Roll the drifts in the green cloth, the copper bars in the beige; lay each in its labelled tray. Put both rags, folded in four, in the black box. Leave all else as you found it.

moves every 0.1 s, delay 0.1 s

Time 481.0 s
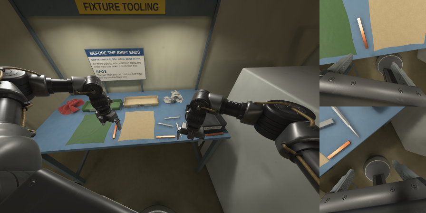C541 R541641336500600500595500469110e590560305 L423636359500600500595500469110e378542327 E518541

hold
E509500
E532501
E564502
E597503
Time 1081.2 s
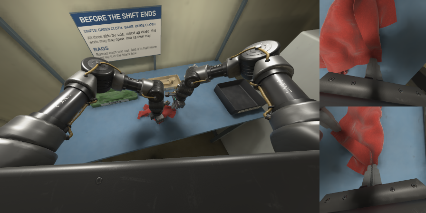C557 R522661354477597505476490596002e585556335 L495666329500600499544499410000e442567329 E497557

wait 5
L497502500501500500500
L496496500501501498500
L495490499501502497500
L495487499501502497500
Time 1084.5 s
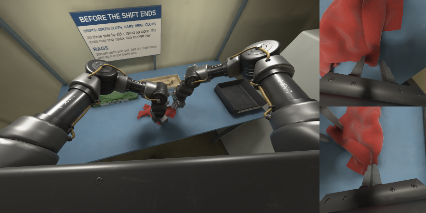C557 R522661353477597505476490597002e585556335 L498666326499600501567502425043e446569328 E497557

hold
L500503500500500500500
L500503500500500500493
hold
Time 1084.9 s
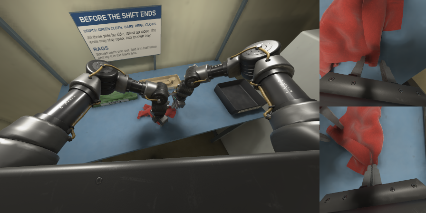C557 R522661354477597505476490597002e585556335 L498666326498600502567503426043e446569328 E497557

hold
hold
L500503499499500500490
L500503499499500500490
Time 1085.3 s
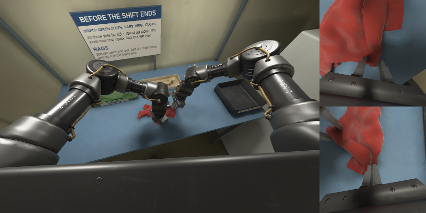C557 R522661354477597505476490596002e585556335 L498666326498600502567503426027e446569328 E497557

hold
hold
L500503499500500499493
hold
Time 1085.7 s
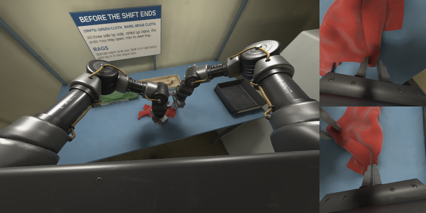C557 R522661354477597505476490596002e585556335 L498666326498600502567503426020e446569328 E497557

hold
hold
L500503499499500500493
hold
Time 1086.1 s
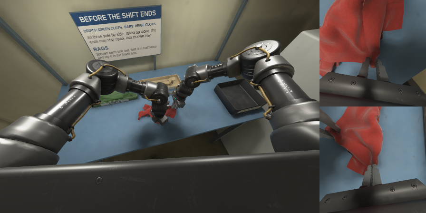C557 R522661354477597505476490596002e585556335 L498666326498600502567503426013e446569328 E497557

hold
hold
L500503499500500499495
hold
L500503499499500500500
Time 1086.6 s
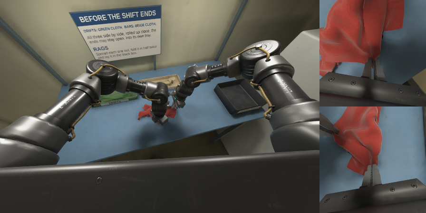C557 R522661354477597505476490596002e585556335 L498666326499600502567503426007e446569328 E497557

L500503499499500500495
hold
hold
hold
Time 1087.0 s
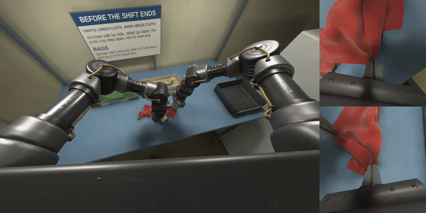C557 R522661354477597505476490596002e585556335 L498666326499600502567502426003e446569328 E497557

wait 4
L499500500500501499500
L497495499500503498500
L495489499500504497500
L495486498500505497500
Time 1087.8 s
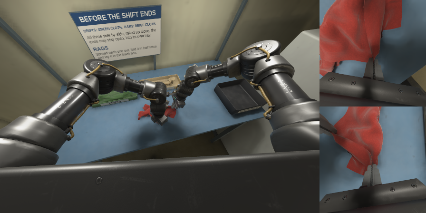C557 R522661353477597505476490597002e585556334 L497664325501600502564501423003e442567328 E497557

L495486498500505496500
L496487498500505496500
L497490499500504497500
L498495499
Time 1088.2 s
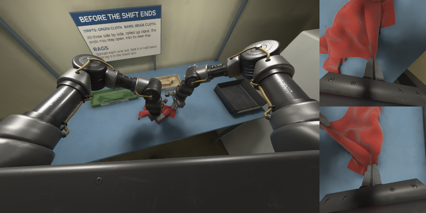C557 R522661353477597504476490596002e585556335 L495658325507600502559498419003e436564329 E497557

hold
hold
R502492499 L493492499501503499500
R503483497500501499500e504485500 L487483499501505498500
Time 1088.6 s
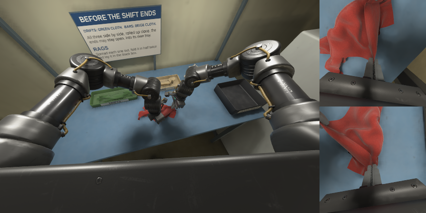C557 R522660352476597504476490596002e585555334 L494657325507600503557498418003e434563329 E497557

R503479496499501499500e502480501 L484478499501506497500
R503479496e504482500 L484478498501507498500
R504479496499500499500 L484479499501507498500
R506479497499500498500 L484479499500506498500
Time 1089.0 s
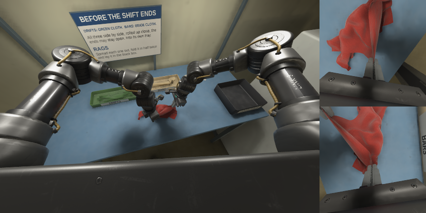C557 R522651350476597502475492597002e588548334 L489648325512599504549498413003e425556330 E497557

R507476497499501498500 L484476499500506498500
R507471497499501497500 L483473499501506499500e479475498
R508469497499501497500 L482471498501506499500
R510469496499501496500 L481470497500506500500
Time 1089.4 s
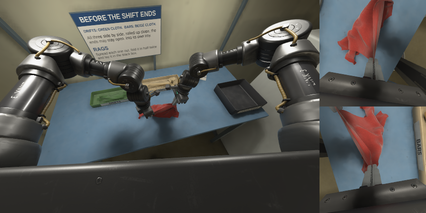C557 R522639347475597498475495597002e590540333 L484637326517598505542498409003e416547329 E497557

R511470496499501496500 L481471498500505500500
R512470498499502496500e503472494 L480472498500505500500
R512470498499502495500 L479472498500506500500
R513470497499501494500 L478472497500506501500
